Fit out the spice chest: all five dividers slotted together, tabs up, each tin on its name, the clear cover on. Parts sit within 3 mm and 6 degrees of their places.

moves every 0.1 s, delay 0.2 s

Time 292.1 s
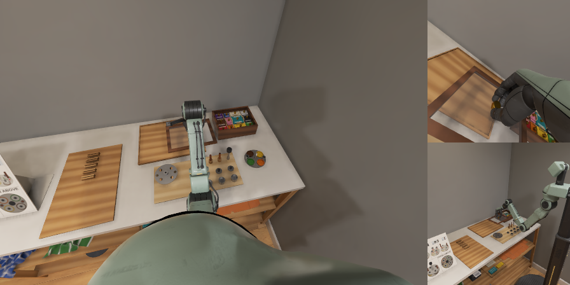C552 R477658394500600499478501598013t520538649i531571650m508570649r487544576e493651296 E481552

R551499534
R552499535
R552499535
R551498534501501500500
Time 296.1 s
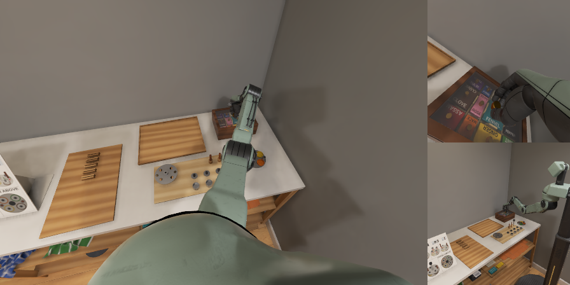C552 R534670436499600501481499598013t520538649i531571650m508569649r487544576e522618324 E481552

hold
R500500498
hold
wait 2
R500501500t502515496i498491497m500495498r500498501
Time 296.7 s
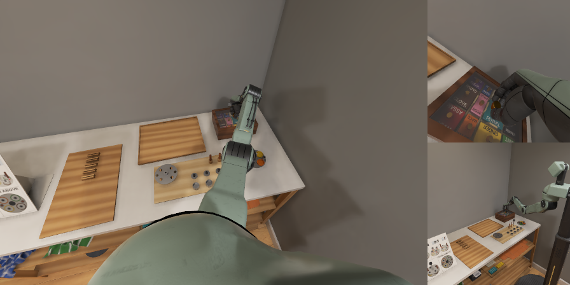C552 R534670436499600501481498598014t520537649i531571650m509570650r487543576e521619324 E481552

Rt500505499i499497499m500498499r500499500
R500500500t500499500i500501500m500501500r500501500
R500498500r500501499
R500495500t500499500i500501500m500501500
R500491500m500501500
R500483500t500497500i500503500m500503500
R500475499t500494500i500508500m500508500r500501502
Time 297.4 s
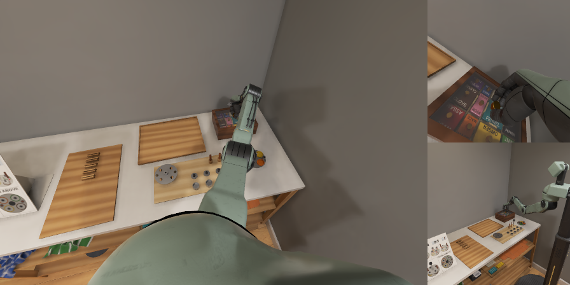C552 R534668436499600501481499598017t520535649i531573651m509571650r487544576e522618324 E481552

R500465496t500492500i500510500m500511500r500503503
R499459492t500490500i500511500m500512500r500503503
R496470482t500490499i500510499m500512500r500503502
R494485472t500489499i500511499m500511500
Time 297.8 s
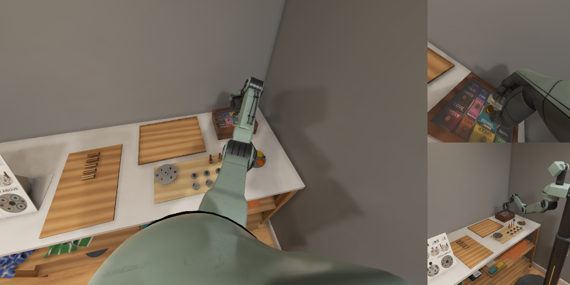C552 R534654434499600502481498598036t520527649i531583650m509582650r487547578e522618324 E481552

R494494468t500491500i500509500m500510500r500501501
R495497471t500495500
R496500477
R498501488
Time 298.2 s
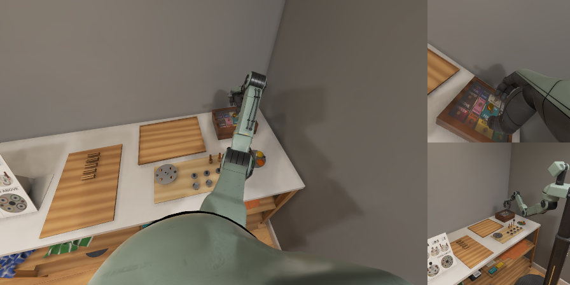C552 R531649422499600502481498598060t519516649i531595650m509595650r487548579e520629317 E481552

hold
R500501500
hold
hold
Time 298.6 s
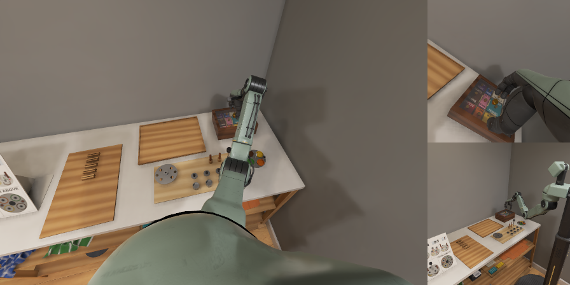C552 R531649418499600501481498598060t519516648i531595650m509596650r487548580e520631315 E481552

hold
hold
hold
hold
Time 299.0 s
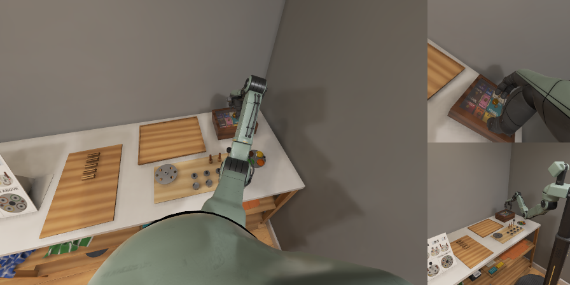C552 R531649418499600501481498598060t519516648i531595650m509596650r487548580e520631315 E481552

hold
hold
hold
hold
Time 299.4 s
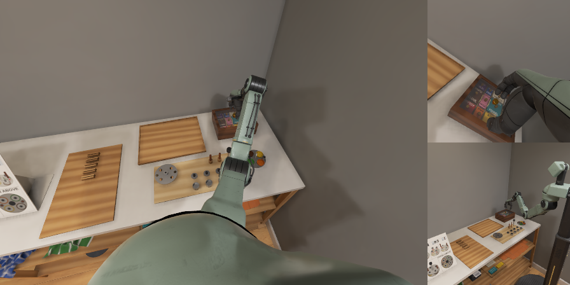C552 R531649418499600501481499598060t519516648i531595650m509596650r487548580e520631315 E481552

done
